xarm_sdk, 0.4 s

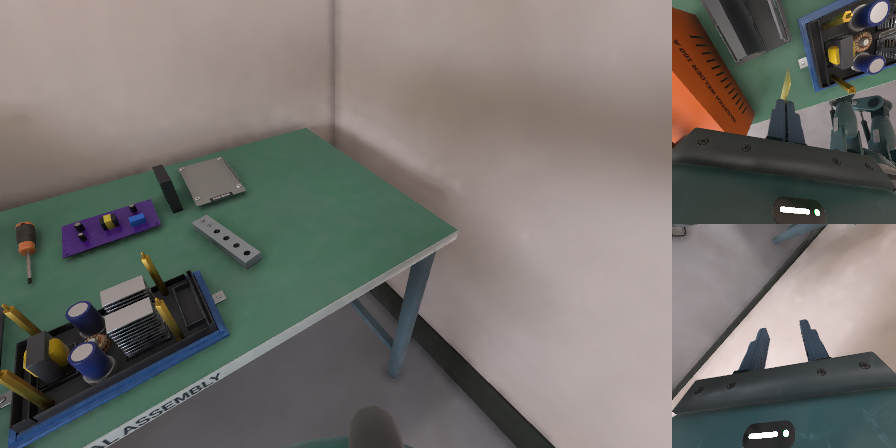R 305 -412 1070, 41 -1 -91, 89 22 40, 43. L 198 548 989, 1 1 -100, 12 -99 -1, 1. Base. Head 6 41. Camera 113 9 1299, 76 8 -65, 10 -99 0
right.set_servo_cartesian([305.4, -411.7, 1069.9, 156.1, 5.7, 101.2])
right.set_gripper_position(336)
left.set_servo_cartesian([198.3, 548.0, 988.8, -179.6, -0.4, 6.8])
left.set_gripper_position(7)
base.move(0.0, 0.0, 0.0)
head.move(5.8, 40.6)

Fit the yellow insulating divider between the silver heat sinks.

right.set_servo_cartesian([305.6, -411.7, 1070.0, 156.2, 5.7, 101.2])
left.set_servo_cartesian([264.6, 457.2, 1010.4, -180.2, -0.2, -20.6])
left.set_gripper_position(0)
base.move(0.0, 0.1, 0.0)
